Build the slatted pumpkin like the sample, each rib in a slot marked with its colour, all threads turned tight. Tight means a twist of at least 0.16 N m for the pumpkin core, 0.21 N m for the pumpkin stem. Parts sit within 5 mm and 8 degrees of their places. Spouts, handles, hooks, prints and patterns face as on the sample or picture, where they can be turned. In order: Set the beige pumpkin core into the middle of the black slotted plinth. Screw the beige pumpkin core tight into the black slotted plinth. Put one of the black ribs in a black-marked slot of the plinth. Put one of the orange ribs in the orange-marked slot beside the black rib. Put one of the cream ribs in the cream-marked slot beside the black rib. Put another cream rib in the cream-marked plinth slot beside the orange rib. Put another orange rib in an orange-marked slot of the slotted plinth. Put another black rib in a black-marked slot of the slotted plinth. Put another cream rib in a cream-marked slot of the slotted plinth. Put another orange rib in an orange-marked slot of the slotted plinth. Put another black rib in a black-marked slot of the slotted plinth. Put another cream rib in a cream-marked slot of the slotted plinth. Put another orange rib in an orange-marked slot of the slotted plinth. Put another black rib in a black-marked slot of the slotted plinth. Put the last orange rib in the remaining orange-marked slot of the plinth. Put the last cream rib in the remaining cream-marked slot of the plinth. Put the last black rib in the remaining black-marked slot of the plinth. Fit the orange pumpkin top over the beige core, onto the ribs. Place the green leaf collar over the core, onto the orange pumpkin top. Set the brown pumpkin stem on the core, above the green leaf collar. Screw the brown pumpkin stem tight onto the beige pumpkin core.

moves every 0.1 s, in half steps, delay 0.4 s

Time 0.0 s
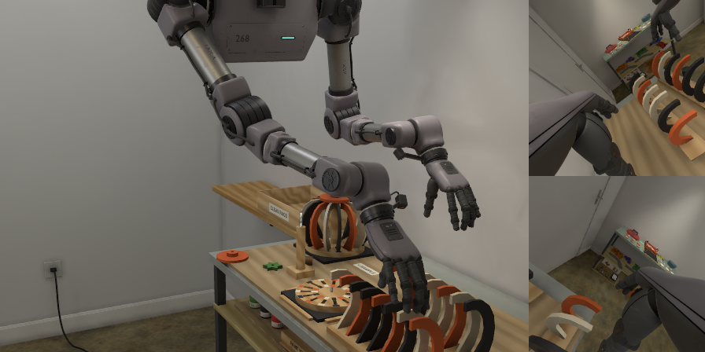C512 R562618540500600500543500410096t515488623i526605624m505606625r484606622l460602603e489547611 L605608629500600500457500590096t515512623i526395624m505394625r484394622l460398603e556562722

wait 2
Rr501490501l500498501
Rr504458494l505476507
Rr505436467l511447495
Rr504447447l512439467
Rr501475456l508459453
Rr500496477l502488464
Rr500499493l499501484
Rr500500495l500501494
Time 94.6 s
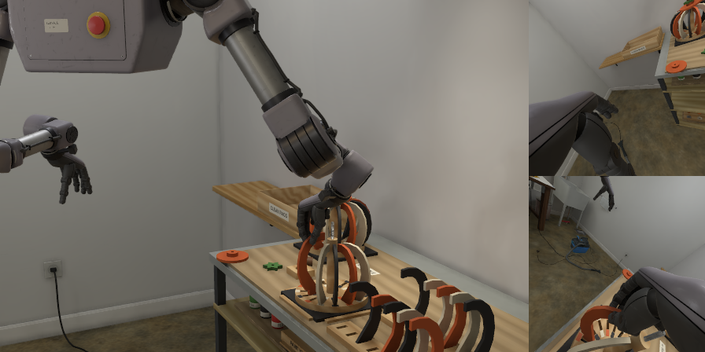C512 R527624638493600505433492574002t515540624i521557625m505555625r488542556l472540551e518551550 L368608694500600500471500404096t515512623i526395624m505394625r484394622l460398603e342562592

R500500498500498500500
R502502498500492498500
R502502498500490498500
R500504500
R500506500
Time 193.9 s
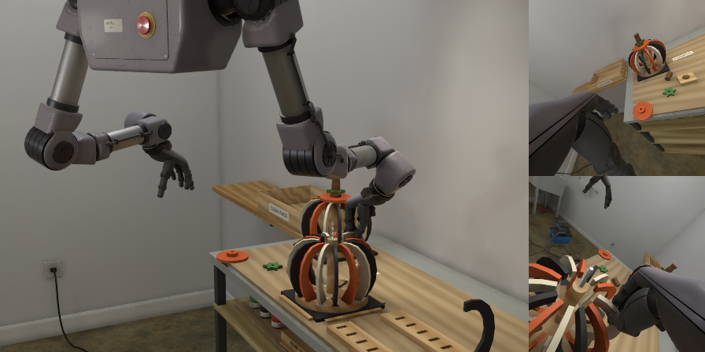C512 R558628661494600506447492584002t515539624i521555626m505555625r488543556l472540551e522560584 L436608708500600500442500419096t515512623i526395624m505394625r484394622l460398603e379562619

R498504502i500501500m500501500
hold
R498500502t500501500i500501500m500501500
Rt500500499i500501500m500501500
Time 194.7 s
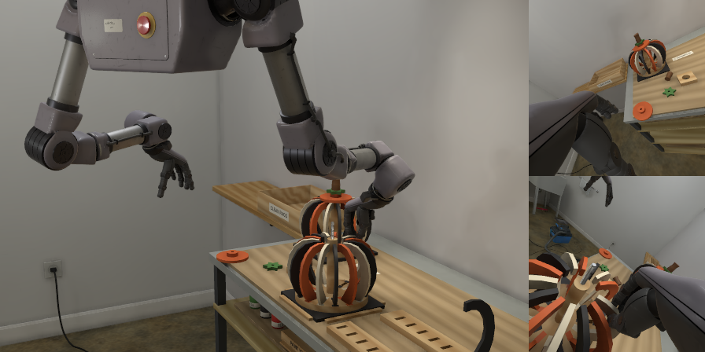C512 R558630661494600506447492584007t515536625i521558626m505557625r488543556l472540551e522560585 L436608708500600500442500419096t515512623i526395624m505394625r484394622l460398603e379562619

Rm500499501r500499506l500499504
Rl500500503
Rl500500502
R500490500
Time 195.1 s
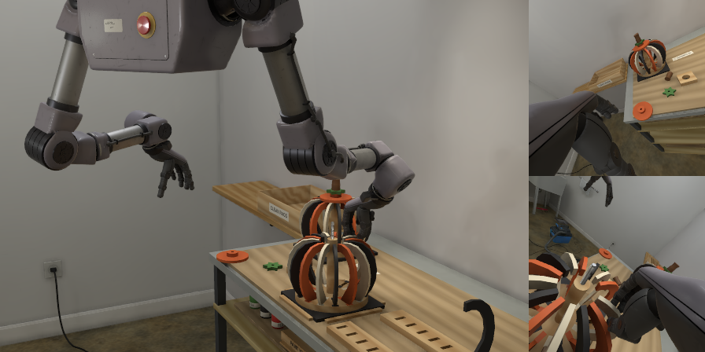C512 R558630661494600506447492584016t515532624i522562625m505562625r489540561l473538555e522560585 L436608708500600500442500419096t515512623i526395624m505394625r484394622l460398603e379562619

R500474500r500500501l500500501
R506464494t500498500i500502500m500502500
R515468483
R524474470
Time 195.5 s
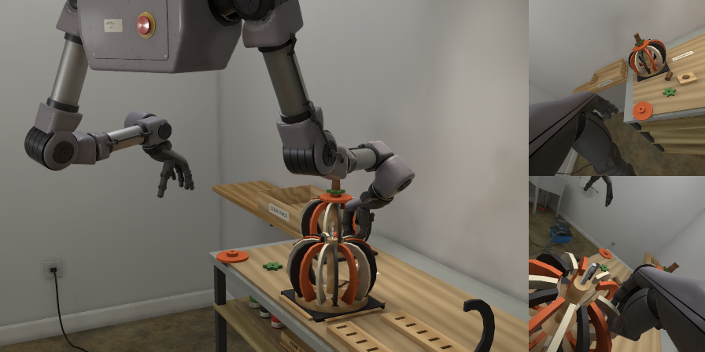C512 R558630661494600506447492584014t515532625i522562625m505561625r489540565l473538559e522560585 L436608708500600500442500419096t515512623i526395624m505394625r484394622l460398603e379562619

R532478456
R539478441500502500500
R548476424
R551480410498502500500
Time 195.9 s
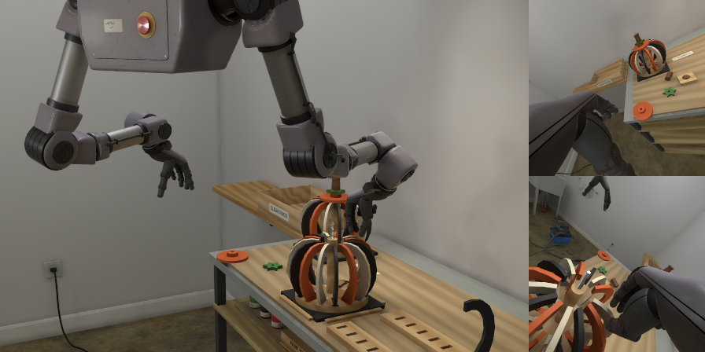C512 R560624659494600506447492584018t515531625i522563625m505563625r489540566l473538559e522561583 L436608708500600500442500419096t515512623i526395624m505394625r484394622l460398603e379562619

R552482404
R550486400498502498500
R550490398
R550496398498502498500
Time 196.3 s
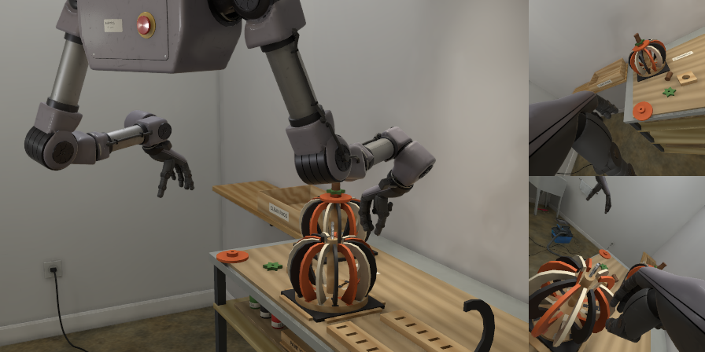C512 R568619646495600506448492585018t515530625i522564625m505563625r489540566l473538559e528561571 L436608708500600500442500419096t515512623i526395624m505394625r484394622l460398603e379562619

R548498400
R546500399498502500500
R546504395498504500500
R544508397
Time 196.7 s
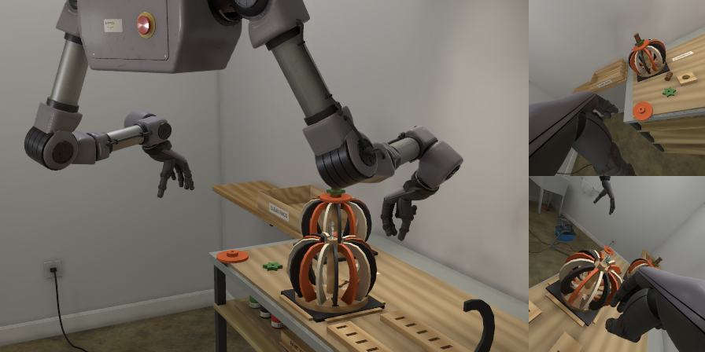C512 R579616625496600505448494585018t515530625i522564625m505563625r489540566l473538559e537557552 L436608708500600500442500419096t515512623i526395624m505394625r484394622l460398603e379562620

R544510397500502498500
R544512399498502498500
R544516399498502498500
R542520401
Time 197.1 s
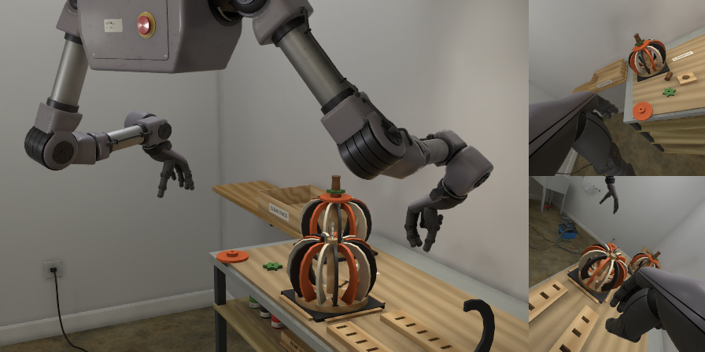C512 R588617604497600503450495587018t515530625i522564625m505563625r489540566l473538559e545548534 L436608708500600500442500419096t515512623i526395624m505394625r484394622l460398603e379562619

R542524401498504498500
R539526411
R532528424
R527528442498502500500
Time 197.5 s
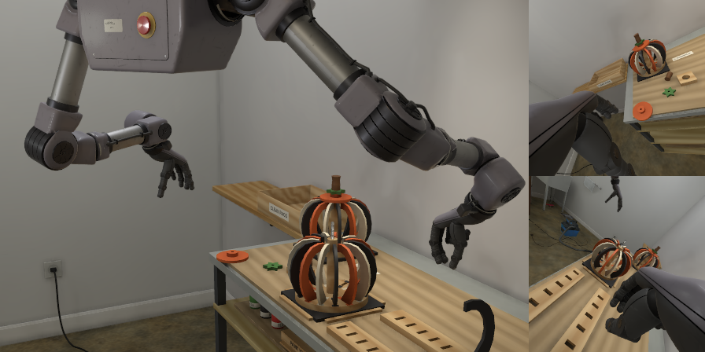C512 R597619583498600503451497587018t515530625i522564625m505563625r489540566l473538559e551538524 L436608708500600500442500419096t515512623i526395624m505394625r484394622l460398603e379562619

R519534457
R512538475498502500500
R507538491
R504530498
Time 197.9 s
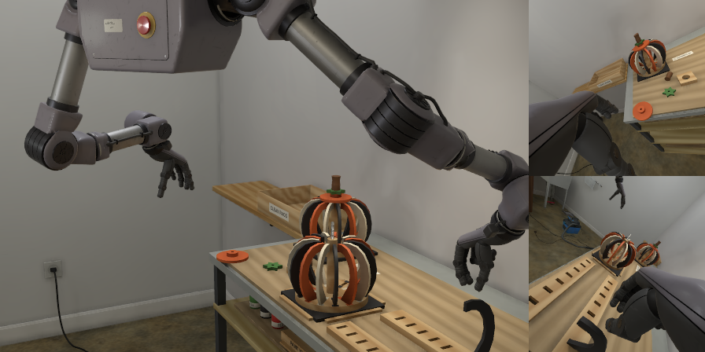C512 R605625566499600503453497588018t515530625i522564625m505563625r489540566l473538559e555535524 L436608708500600500442500419096t515512623i526395624m505394625r484394622l460398603e379562619

hold
R500504500
hold
R500500500
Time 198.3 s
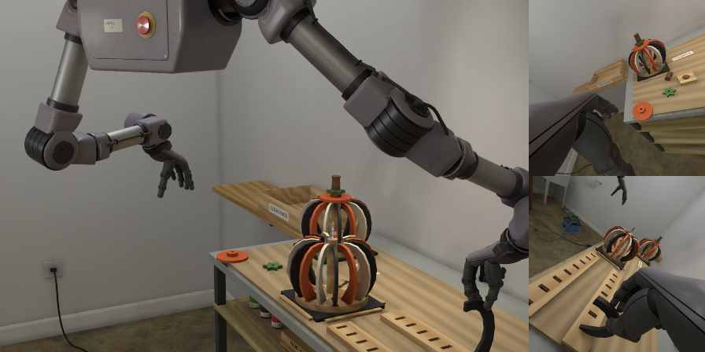C512 R607632561499600502454498589018t515530625i522564625m505563625r489540566l473538559e557538533 L436608708500600500442500419096t515512623i526395624m505394625r484394622l460398603e379562619

Rt500503500i500498500m500498500
Rt500506500i500495500m500495500
R498498502t500506500m500495500
Rt500506500i499494500m500495500
Rt500505500i499494500m500495500
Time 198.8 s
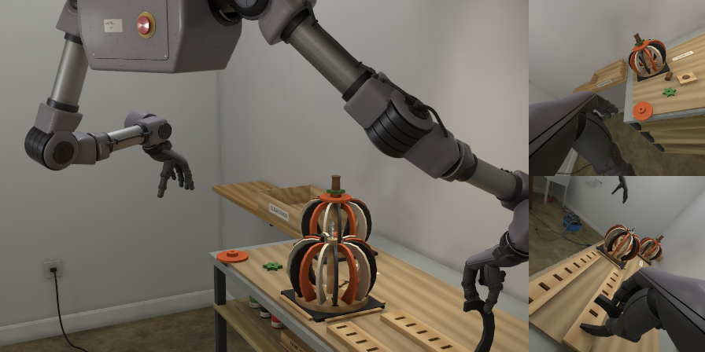C512 R607633561499600502454498589018t515530625i522564625m505563625r489540566l473538559e557539536 L436608708500600500442500419096t515512623i526395624m505394625r484394622l460398603e379562619

Rt500505500i499494500m500495500
R500498500t501506498i500497499m500497499
R500486500t502520492i499491496m500492495r500501498l500500498
R500468502t504533484i499485493m500487492r500500497
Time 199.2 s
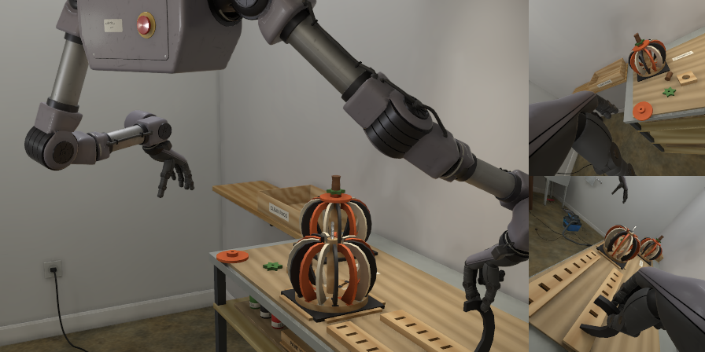C512 R607633562499600501454498589007t515536625i521558626m505558626r489540566l473538559e557539535 L436608708500600500442500419096t515512623i526395624m505394625r484394622l460398603e379562619

R497464510500498500500t505536480i499481491m500484490l500500497
R492470521500494500500t505535481i498480491m500483490r500500497
R489476535502494500500t505534482r500500497l500500498
R489478541502494500500l500500498
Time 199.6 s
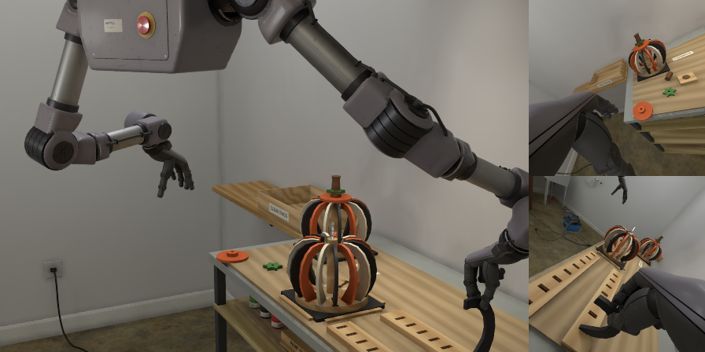C512 R607631562499600501454498589003t515538625i521557626m505556625r489540565l473538558e556538533 L436608708500600500442500419096t515512623i526395624m505394625r484394622l460398603e379562619

R483474559502494500500r500500497l500500498
R478472580502494502500
R476470596500494502500r500501497l500501498
R475472606502492502500
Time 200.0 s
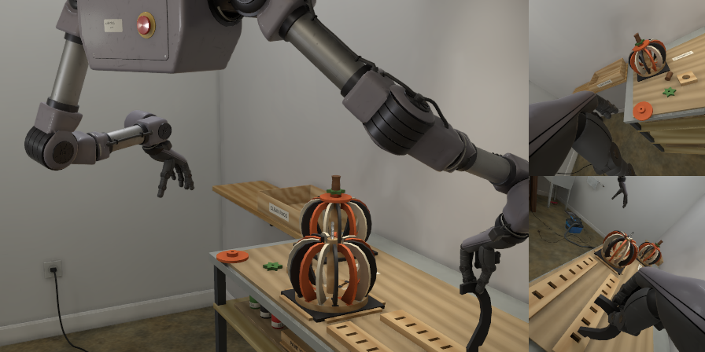C512 R606625567499600502451498587002t515539624i521556626m505556625r489540561l473538556e555536526 L436608708500600500442500419096t515512623i526395624m505394625r484394622l460398603e379562619

R477478609502492500500
R477484611502492500500r500501498l500501498
R477490615500490502500
R475494610500490502500
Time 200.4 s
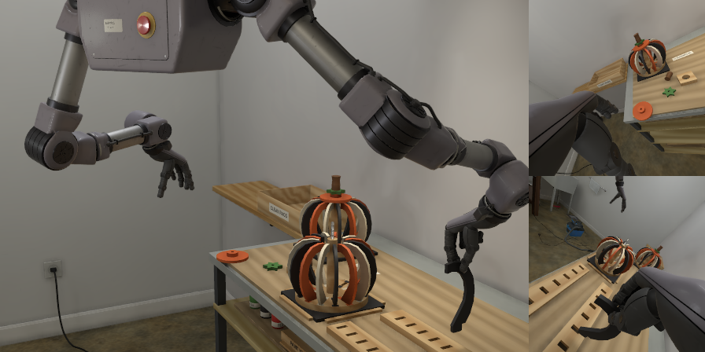C512 R601619584498600502447498585002t515539624i521556626m505556625r488541558l473538553e554538527 L436608708500600500442500419096t515512623i526395624m505394625r484394622l460398603e379562619

R473496614502490500500
R471498612502490500500
R471500610500490500500
R471498612500490502500
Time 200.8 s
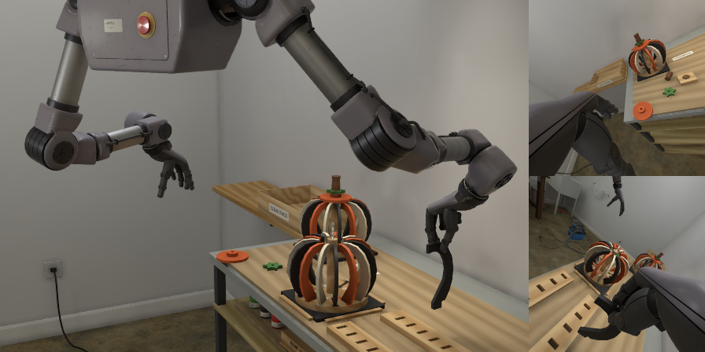C512 R596616606497600502442496581002t515539624i521556626m505556625r488542556l472539551e551546541 L436608708500600500442500419096t515512623i526395624m505394625r484394622l460398603e379562619

R469498612500490502500
R469496610502490500500
R469496608502490500500
R469494606500490500500
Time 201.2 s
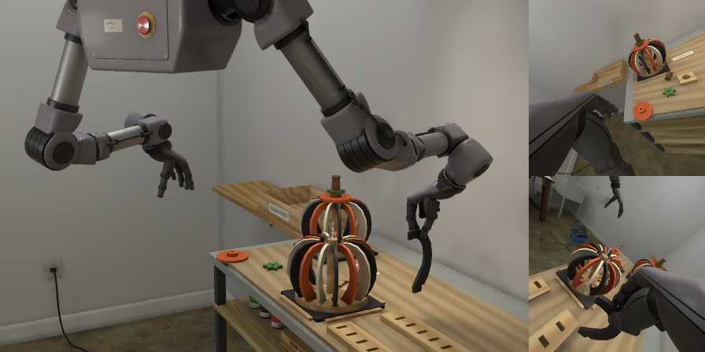C512 R590616629497600503436496577002t515539624i521556626m505556625r488542556l472539551e547552562 L436608708500600500442500419096t515512623i526395624m505394625r484394622l460398603e379562619

R467494610500488500500
R461496607500488500500
R450500596500488500500
R433504581502486500500
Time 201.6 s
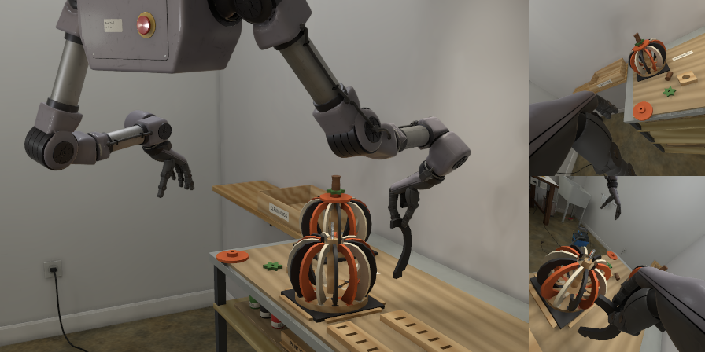C512 R584615651495600503431494572002t515539624i521556626m505556625r488542556l472539551e545550584 L436608708500600500442500419096t515512623i526395624m505394625r484394622l460398603e379562619

R417518539502486502500
R410528497500486502500
R417534465500486502500
R437530461500488500500
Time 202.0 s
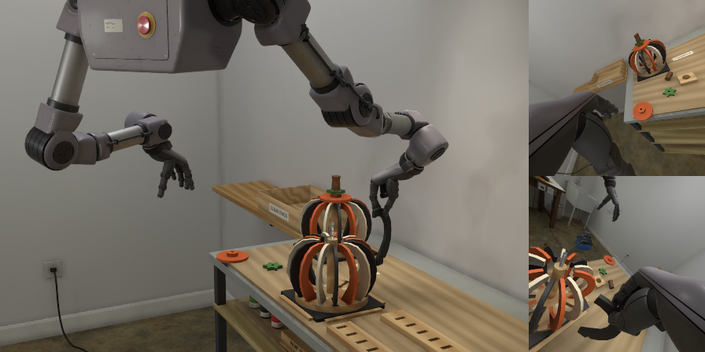C512 R575615672494600503425494566002t514539624i521556626m505556625r488542556l472539551e544538607 L436608708500600500442500419096t515512623i526395624m505394625r484394622l460398603e379562619

R461528465500490500500
R472526474500490502500
R487520485500492502500
R494514494
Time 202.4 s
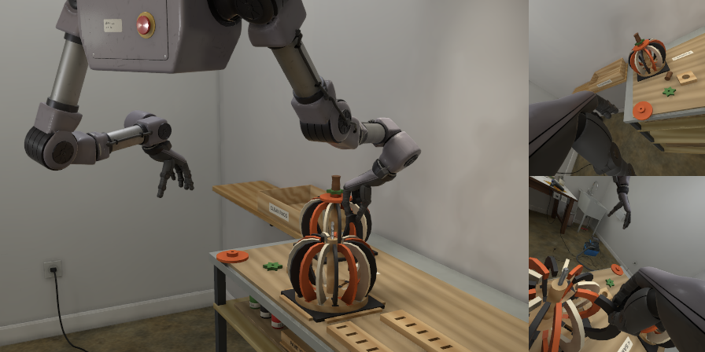C512 R558620672493600503418493557002t514539624i521556626m505556625r488542556l472539551e532546606 L435608708500600500442500419096t515512623i526395624m505394625r484394622l460398603e379562619

hold
R500502500t506534482i498479490m500483491r500501500l500501500
hold
hold
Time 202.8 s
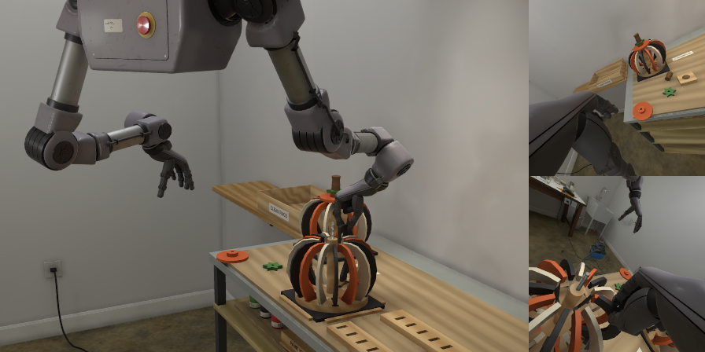C512 R553625667492600502415492552002t514539624i521556626m505556625r488542556l472539551e528551602 L436608708500600500442500419096t515512623i526395624m505394625r484394622l460398603e379562619

hold
R502500498
R504502498
R504504498
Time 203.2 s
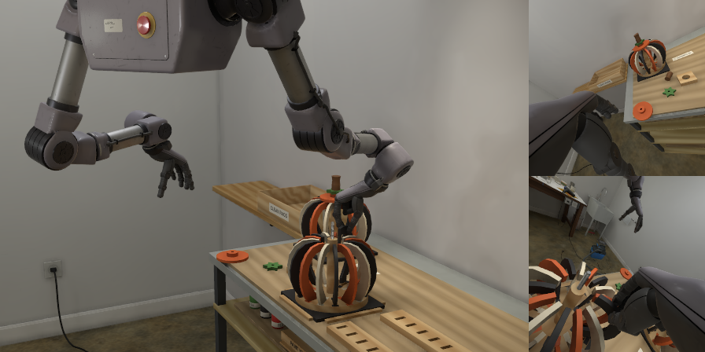C512 R553625667492600502415492552002t515539624i521556626m505556625r488543556l472540551e528551602 L436608708500600500442500419096t515512623i526395624m505394625r484394622l460398603e379562619

R502504500
R502506500
R500508500
R500508500
R500510500
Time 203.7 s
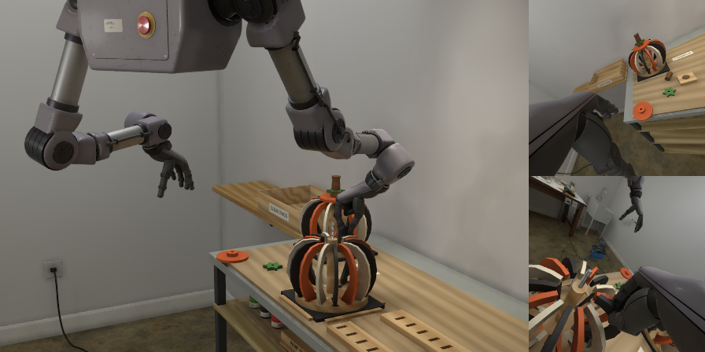C512 R553626667492600502415492552002t515539624i521556626m505556625r488543556l472540551e528550602 L436608708500600500442500419096t515512623i526395624m505394625r484394622l460398603e379562619

R500510500
R500510500
R500510500
R500508500t505528487i499483493m500486493
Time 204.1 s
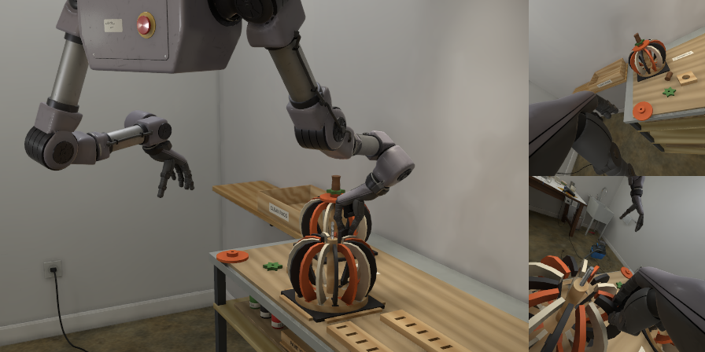C512 R553627666492600502415492552002t515539624i521556626m505556625r488543556l472540551e529550603 L436608708500600500442500419096t515512623i526395624m505394625r484394622l460398603e379562619

R500506500t502511497i499493498m500495498
R500504500t500499500i500501500m500501500
R502502500
R504502498
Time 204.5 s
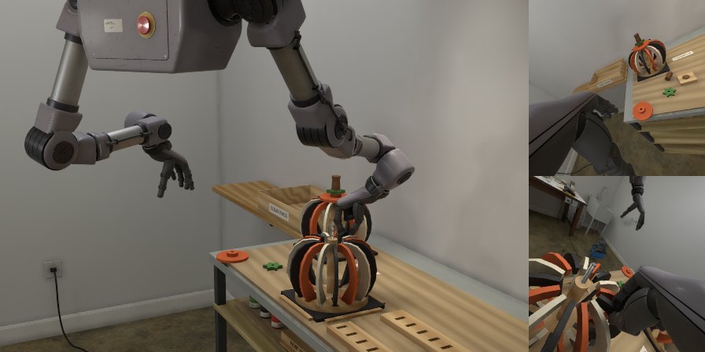C512 R553630666492600502415492552002t515539624i521556626m505556625r488543556l472540551e530548604 L436608708500600500442500419096t515512623i526395624m505394625r484394622l460398603e379562619

Rt500500499i500501500m500501500
Rt500498500i500502500m500502500
Rt500495499i500505499m500505499r500499502l500499502
Rt500495500i500503500r500499505l501498505
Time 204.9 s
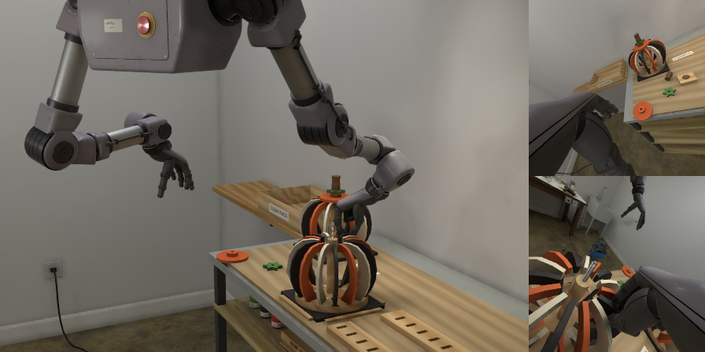C512 R553630666492600502415492552006t515537625i521558626m505557626r488543556l472540551e530548604 L436608708500600500442500419096t515512623i526395624m505394625r484394622l460398603e379562619

Rt500497500i500502500m500502500r500499505l501498506
Rr500499505l500498505
Rr500499505l500499503
R500492500r500499504l500500502
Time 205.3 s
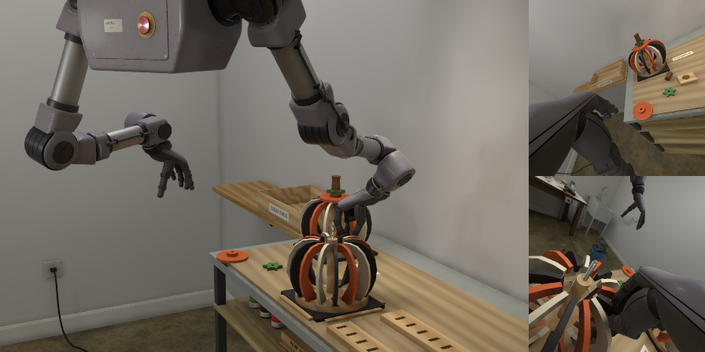C512 R554630666492600502415492552012t515534624i522561625m505560625r488542557l472540552e531547605 L436608708500600500442500419096t515512623i526395624m505394625r484394622l460398603e379562619

R500476500i500499500r500499503
R496464498t500497500i500503500m500503500l500500501
R487464491t500494500i501506500m500507500
R479470482t500490500i501510500m500510500
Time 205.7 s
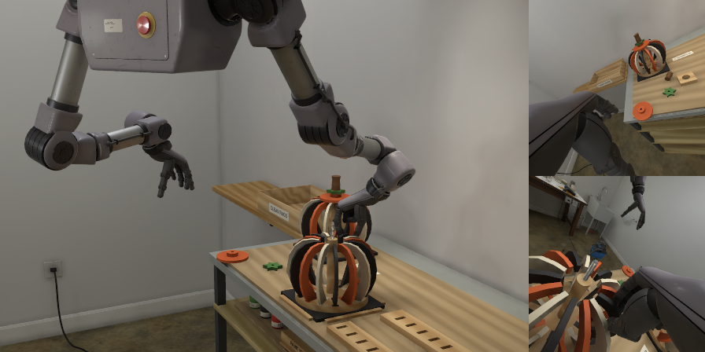C512 R554630666492600502415492552015t515532624i522562626m505561625r489541564l473537558e531548605 L436608708500600500442500419096t515512623i526395624m505394625r484394622l460398603e379562619

R472470474500502500500t500489500i501511500m500511500
R465468459500502498500t500488500i501511500m500511500
R455470438t500491500i501509500m500509500
R446478417498502498500
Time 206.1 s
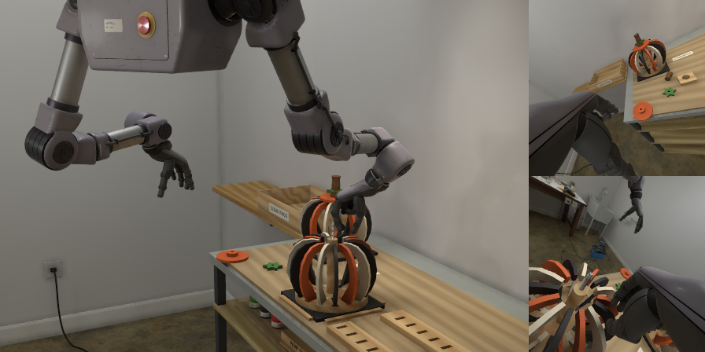C512 R552624665493600502415493552023t515528624i522566626m505566625r489540566l473538559e527552600 L436608708500600500442500419096t515512623i526395624m505394625r484394622l460398603e379562619

R445492405
R448506402498502500500
R454518400498502500500
R458528400498502498500
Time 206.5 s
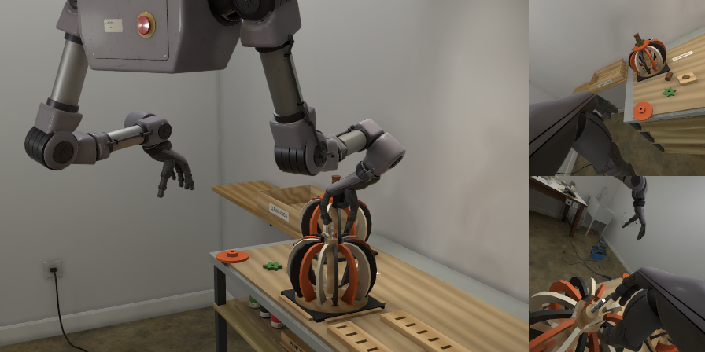C512 R545617655494600503416494553048t515516624i523578626m505579625r489540566l473538559e518560588 L436608708500600500442500419096t515512623i526395624m505394625r484394622l460398603e379562619

R462538401
R462544403
R465550405498502498500
R465554407
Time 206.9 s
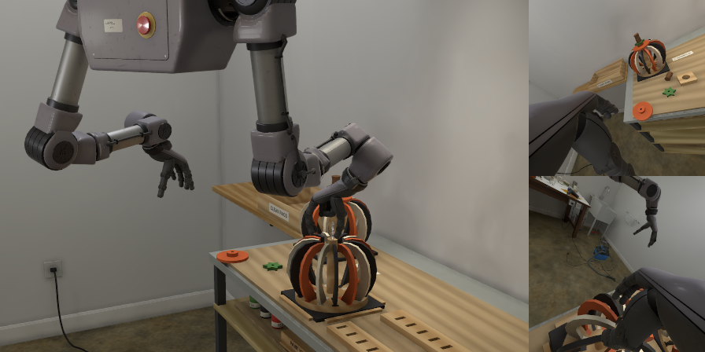C512 R535619635496600502417495555051t515514624i523580626m505580625r489540566l473538559e506566568 L436608708500600500442500419096t515512623i526395624m505394625r484394622l460398603e379562619

R467558409498502498500
R467560411
R467562417500502498500
R470556427500502498500
